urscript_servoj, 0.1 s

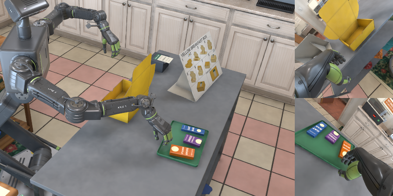R joints 77 37 -77 58 51 -63 51, 687 -342 873, 1 0 -100, 91 -41 0, 25, tips 15 27 124, 21 67 125, 4 67 125, -12 68 121, -28 70 109. L joints 91 79 -80 118 99 -63 -6, 421 272 991, -1 -1 -100, -71 70 0, 52, tips 15 -13 124, 21 -80 126, 4 -80 125, -12 -81 121, -27 -83 110. Torso joints 374. Base. Camera 451 -1504 1946, 10 81 -58, 99 -7 8
servoj([1.3521, 0.6453, -1.3502, 1.0075, 0.8897, -1.0973, 0.8912]) # right
rq_move(188) # right
set_thumb([0.015, 0.027, 0.124]) # right
set_index([0.021, 0.067, 0.125]) # right
set_middle([0.004, 0.067, 0.125]) # right
set_ring([-0.012, 0.068, 0.121]) # right
set_little([-0.028, 0.070, 0.109]) # right
servoj([1.5881, 1.3702, -1.3973, 2.0520, 1.7360, -1.0962, -0.0967]) # left
rq_move(117) # left
set_thumb([0.015, -0.013, 0.124]) # left
set_index([0.021, -0.080, 0.126]) # left
set_middle([0.004, -0.080, 0.125]) # left
set_ring([-0.012, -0.081, 0.121]) # left
set_little([-0.027, -0.083, 0.110]) # left
set_torso([0.374])
set_base([0.000, 0.000, 0.0000])

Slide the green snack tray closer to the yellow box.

servoj([1.3110, 0.6363, -1.3515, 0.9877, 0.8691, -1.0559, 0.9040]) # right
rq_move(187) # right
set_thumb([0.015, 0.026, 0.124]) # right
set_middle([0.004, -0.081, 0.126]) # left
set_ring([-0.012, -0.081, 0.122]) # left
set_base([0.000, 0.000, -0.0001])
